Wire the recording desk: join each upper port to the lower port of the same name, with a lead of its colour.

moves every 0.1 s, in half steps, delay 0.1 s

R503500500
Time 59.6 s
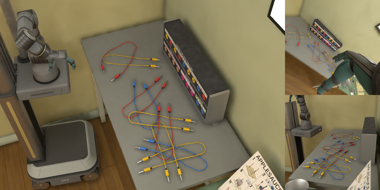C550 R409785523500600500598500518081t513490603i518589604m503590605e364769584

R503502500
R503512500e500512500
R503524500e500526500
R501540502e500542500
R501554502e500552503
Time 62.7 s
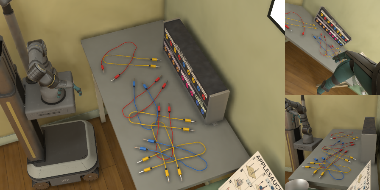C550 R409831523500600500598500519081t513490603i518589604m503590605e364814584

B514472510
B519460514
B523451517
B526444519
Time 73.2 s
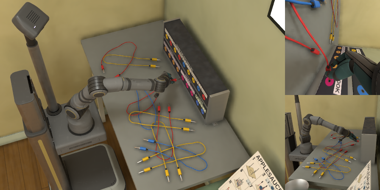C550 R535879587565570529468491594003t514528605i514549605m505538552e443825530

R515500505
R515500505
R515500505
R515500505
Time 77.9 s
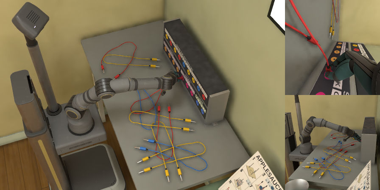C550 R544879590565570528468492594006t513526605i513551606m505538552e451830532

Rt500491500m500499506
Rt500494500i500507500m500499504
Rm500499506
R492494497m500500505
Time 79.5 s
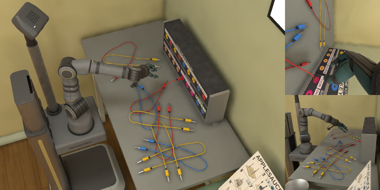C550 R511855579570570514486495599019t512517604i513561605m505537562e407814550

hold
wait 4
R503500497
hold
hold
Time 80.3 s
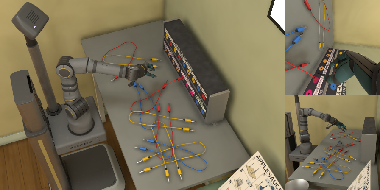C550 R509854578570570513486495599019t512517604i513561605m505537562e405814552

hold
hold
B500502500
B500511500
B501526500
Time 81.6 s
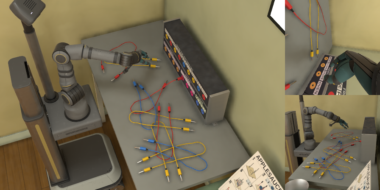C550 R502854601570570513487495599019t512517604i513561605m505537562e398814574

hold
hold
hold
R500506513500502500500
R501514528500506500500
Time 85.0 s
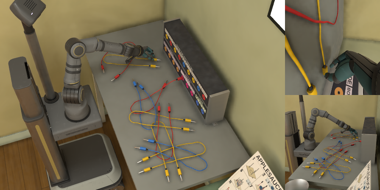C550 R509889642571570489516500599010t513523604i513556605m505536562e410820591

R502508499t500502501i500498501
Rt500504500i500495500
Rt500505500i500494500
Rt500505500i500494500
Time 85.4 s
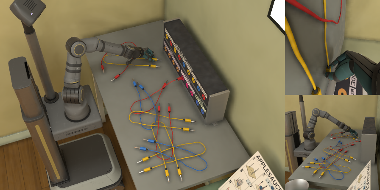C550 R510891642571570489516500599006t513526605i513553606m505536562e410821594

Rt500502499i500497499
Rt501507498i502492497m500500498
Rt501512495i502487494m500500497
Rt501514495i502487495
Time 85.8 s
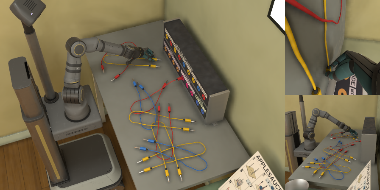C550 R510891642571570489516500599004t513527605i513550606m505537562e410821594

Rt501515495i502487495m500500497
R497494497m500500497
R493486495
R485474492m500500497e483488478
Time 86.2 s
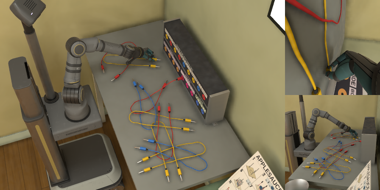C550 R510891642571570489516500599002t512528604i513549605m505537558e410821594

R478462490498500501500e478482466
R471456488497498500500
R470452486t502514495m500500498
R470452486497496500500
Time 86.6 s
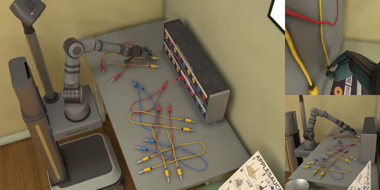C550 R507887641571570489516500599002t512528604i513549605m505537556e408819589

R468452485496496501500
R470454481494494502500m500501498
R472456474491492502500
R477456459486484502500
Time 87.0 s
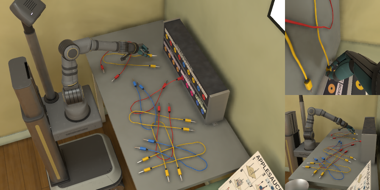C550 R502879639571570489513502599002t513528604i513549605m505537554e403816583

R484458442480476501500
R503464418469464501500
R524470400459454498500
R545482403458454497500
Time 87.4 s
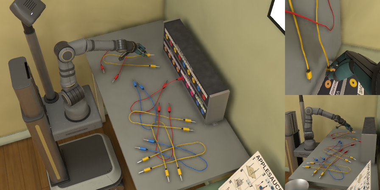C550 R499873632572569491502511599003t513528604i513549605m505538553e399815578

R557494419463460497500
R564504442472468495500
R568510460478474496500
R573518474482478494500
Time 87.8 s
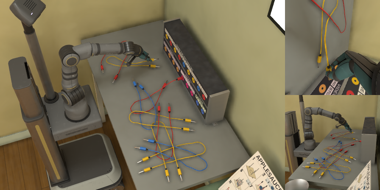C550 R506871619574567493480531593003t513528604i513549605m505538553e408814568

R576530487485482495500
R571538497488486495500
R559538504
R542530506493494498500
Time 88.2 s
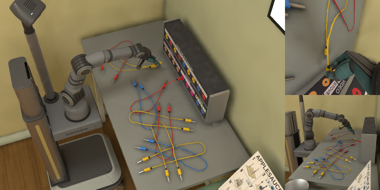C550 R517875616577564496471539587003t513528604i513549605m505538553e424818558

R529520506
R518512506
R511506504
hold
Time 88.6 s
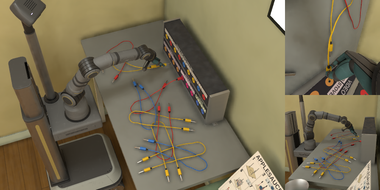C550 R522879617577564496470542585003t513528604i513549605m505538553e431821557

hold
hold
hold
R504500502502498499500
R508502503
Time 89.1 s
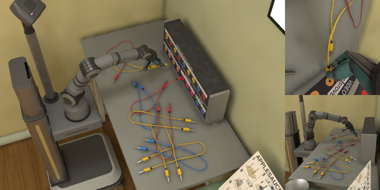C550 R523879617577563496470542585003t513528604i513549605m505538553e432822557

R512502505
R512500505500498500500
R514498507
R512500505
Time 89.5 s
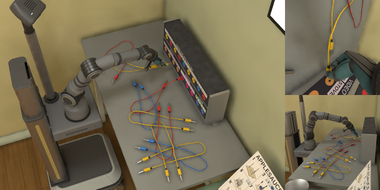C550 R525879618578563497469542585003t513528604i513549605m505538553e433822557

R515500505
R514500504
R515500505
R515500503
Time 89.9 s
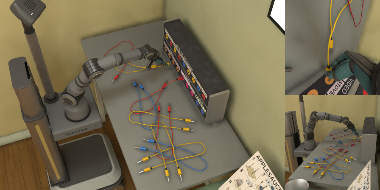C550 R527879619577563498468542585003t513528604i513549605m505538553e435824558

R513500502
hold
hold
hold
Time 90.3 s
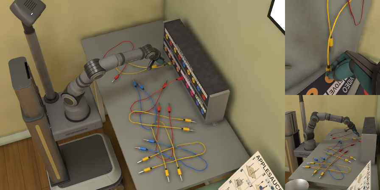C550 R528879619577563498468542585003t513528604i513549605m505538553e437825558

Rt501515495i502485494
R508500503t502523490i504477489
R517500507t503528487i505473486
R526500509
R532498512i505473485
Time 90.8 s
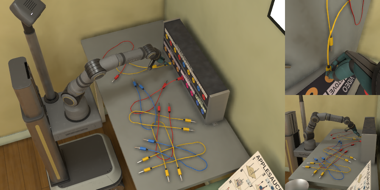C550 R529879620577563498468542585002t513529604i514549605m505538553e438825558

R533500511
R533500511
R531502508
R526502506
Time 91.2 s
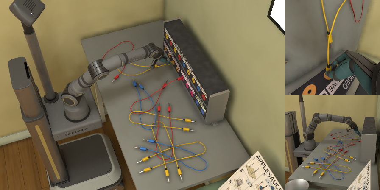C550 R533879621577563498468542585002t514529604i514549605m505538553e441828560

hold
hold
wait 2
R504502499
R496504495
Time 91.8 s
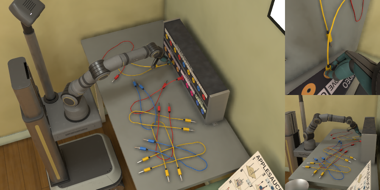C550 R534879622577564497468542585002t516528604i514548605m505538553e443829561

R493504495
R496502495
hold
Rt504528486
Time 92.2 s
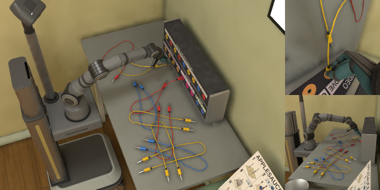C550 R533879621578563498469542585002t513528604i513548605m505538553e441828560

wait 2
Rt502515495i503486495
Rt500499500i500499500
Ri500501500
Rt500498500i499501499
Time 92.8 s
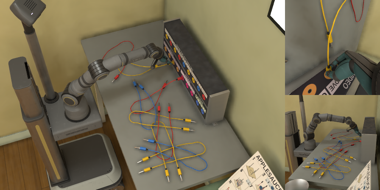C550 R533879621578563498469542585003t513528604i514550605m505538553e441828560

Rt500498500i499501499
Rt500498500i499502500
Rt500492500i499509500m500499503
Ri500510500
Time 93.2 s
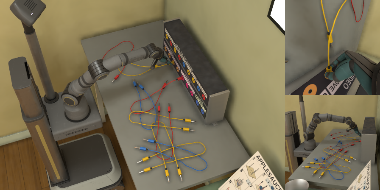C550 R533879621577563498468542585007t513525604i513552605m505538553e441828560

Ri500507500m500499506
Rm500500505
Rm500500505
Rm500500504
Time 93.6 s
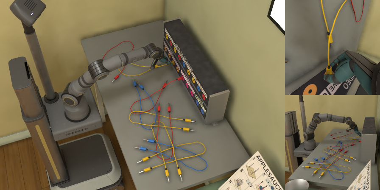C550 R533879621577563498468542585018t513518604i513561605m505537559e441828560

R495496497
R483486493500502500500
R464472486501512507500
R441454474500530516500
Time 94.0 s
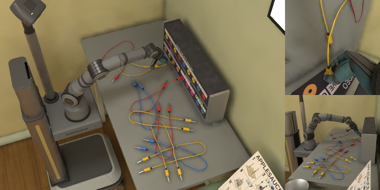C550 R532878621577563497469542585018t513518604i513561605m505537562e440827559

R435448456501550528500
R444452435504566539500
R462464416508578546500
R479476402512584548500
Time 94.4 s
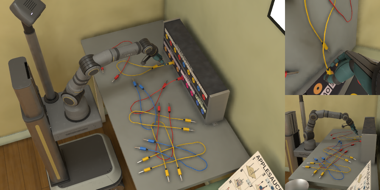C550 R522872614565573480485538591018t513518604i513561605m505537562e431821561

R488484391516586549500
R496488385521586548500
R500492381525586547500
R503496378529584546500
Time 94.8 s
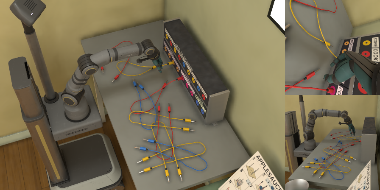C550 R519870597532589466518530594018t513518604i513561605m505537562e429820561

R506500376534584545500
R511502372538584541500
R515502371543584537500
R520506367546582532500
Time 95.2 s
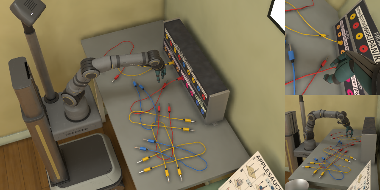C550 R519870579496597477552522582018t513518604i513561605m505537562e432822557

R524508366549582529500
R528510365552582524500
R532514366555580518500
R534518365557580514500
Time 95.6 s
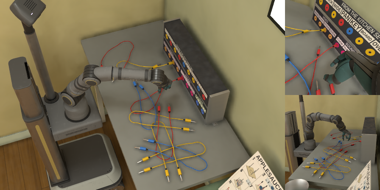C550 R522871559478597509581513557018t513518604i513561605m505537562e435825549

R534524371558578508500
R533530379558576503500
R526536398551568498500
R519538421541556496500
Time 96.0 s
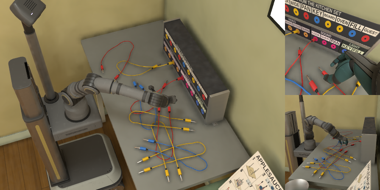C550 R527874541485588545597505523018t513518604i513561605m505537562e436830539

R512534447530542495500e478506466
R506528471520528496500
R504522486513518497500
R502514496
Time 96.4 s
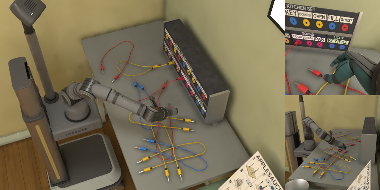C550 R529879533499579562600501501018t513518604i513561605m505537562e433831533

hold
hold
hold
R500500500
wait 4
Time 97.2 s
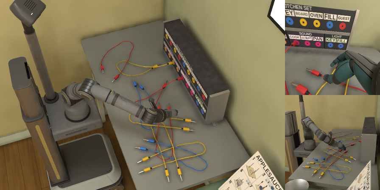C550 R529880533501578563600500498018t513518604i513561605m505537562e432831532

R500500503
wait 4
R499502508t500501500
R500506521499502498500t500505499i500495499m500500499
R500512540497502500500t500502500i500499500m500500501
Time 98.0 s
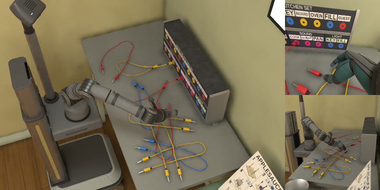C550 R529880533501578563600500498018t513518604i513561605m505537562e432831532

R499520554t500503500i500498500m499500500
R500530558496502501500t501507499i501494499m500500499
R500540552t500501500i500499500m500501500
R500544537497502500500t500498500m500500501
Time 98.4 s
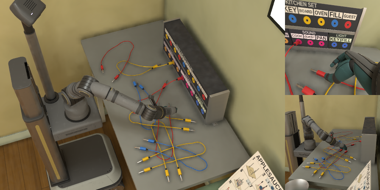C550 R529883540502578562600500497012t513522604i513558605m505536562e431829535

R500544521t499499501i499501501m500500501
R499536508t500503501i500497501
R501526502t500504500
Rt500505500i500495500
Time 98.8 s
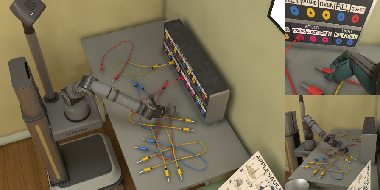C550 R529889544502579561600500497011t513523605i513557605m505537562e431829535

Rt499505500i500494500
R500502500i500494500
Rt500504500i501494500
Rt501503498i501495498
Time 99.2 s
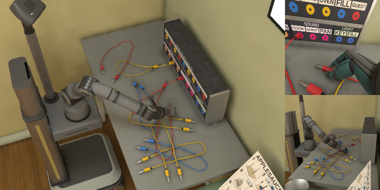C550 R529891544502579561600500496004t513528605i513552606m505537562e431829535

Rt501508497i502490496m500500498
Rt501514495i502486494m500500497
R501500502
R501498502t501516495i502487495m500500497
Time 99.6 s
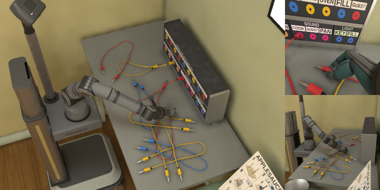C550 R529891544502579561600500496003t513528604i513549605m505537561e431829535

R501486502t502516494i503486494m500500497
R500468500500504503500
R500436500500510506500t502516494m500500497
R498410504502520511500
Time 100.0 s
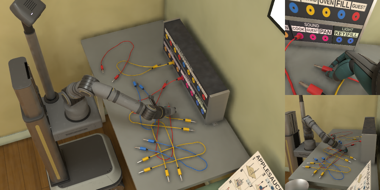C550 R529890544502579561600500496002t513529604i514550605m505537557e431829535

R494406511503532519500
R486418520505544524500i501484494m500500498
R482440528506552529500
R478458532511556531500
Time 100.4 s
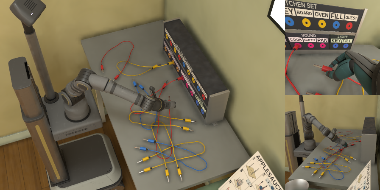C550 R528877545504579562598508483002t513529604i515550605m505537555e427823542

R480474535512556529500t503515495m500501498
R483482536515556529500
R489488536515554527500
R493490538517554525500
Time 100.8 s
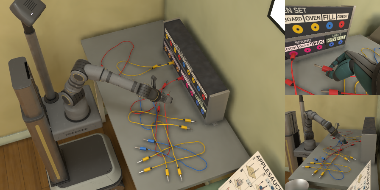C550 R525872551510576564587525457002t513529604i513550605m505538553e422818552

R498496541518552524500
R504498544522552523500
R511500546524552522500
R518504548524554519500
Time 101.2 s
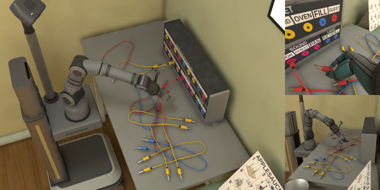C550 R525871557519572567568540438002t513529604i513550605m505538553e420817556

R528512550524554519500
R537520552524554516500
R546528550525548513500
R549534545521540509500
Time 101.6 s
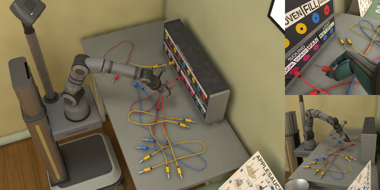C550 R529872564531565569544554429002t513529604i513550605m505538553e423818558

R546534535515530505500
R541530526511520504500
R530522516
R522516510504506502500
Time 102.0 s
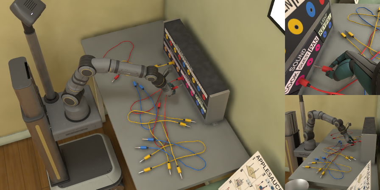C550 R536877570541560568528563428002t513529604i513550605m505538553e430820559

R514510504
R508506503
R504504502500502500500
hold
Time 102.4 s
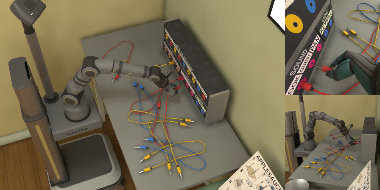C550 R539879571542559568526564428002t513529604i513550605m505538553e433822559

hold
hold
hold
R500498500500502500500
R503498500500506503500
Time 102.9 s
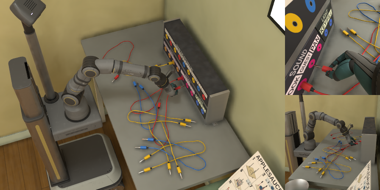C550 R539879572543560568526564428002t513529604i513550605m505538553e433822559

R504496502498510504500
R505496503498512507500
R507498505498510507500
R508498503
